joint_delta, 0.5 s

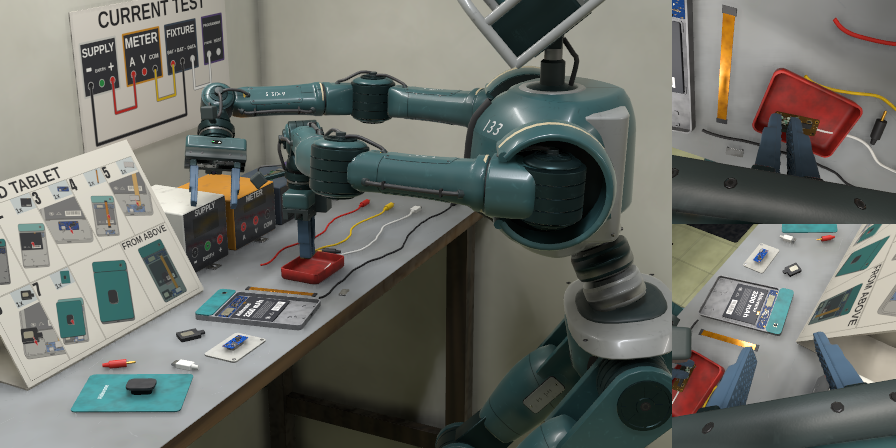R joints 91 27 -89 47 -45 82 -90, 607 -124 153, -8 72 -69, 96 24 14, 60. L joints 92 -11 -97 65 95 -85 64, 443 -133 56, 0 1 -100, -20 -98 -1, 8. Torso joints 306. Base. Camera 195 1616 704, 10 -94 -32, -99 -10 -3

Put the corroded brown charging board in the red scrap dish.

L492483498477493505495492 B500500500
